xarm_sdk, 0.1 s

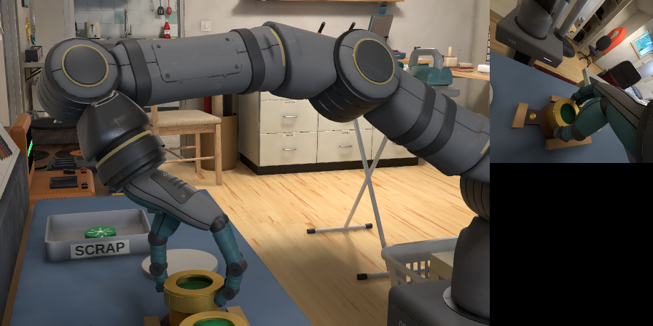R 489 78 64, 0 0 -100, -83 56 0, 49, tips 12 8 104, 17 71 105, 3 69 105. Camera 585 606 306, -26 -94 -23, -96 26 1
arm.set_servo_cartesian([489.2, 78.0, 63.6, -179.9, 0.0, -123.8])
arm.set_gripper_position(519)
arm.move_thumb(12.3, 8.2, 104.4)
arm.move_index(17.5, 70.7, 105.2)
arm.move_middle(3.0, 69.5, 104.8)

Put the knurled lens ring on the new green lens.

arm.set_servo_cartesian([489.5, 78.3, 63.2, -180.0, 0.1, -158.8])
arm.set_gripper_position(363)
arm.move_thumb(13.3, 31.8, 100.5)
arm.move_index(16.8, 56.1, 103.4)
arm.move_middle(3.4, 60.6, 103.3)
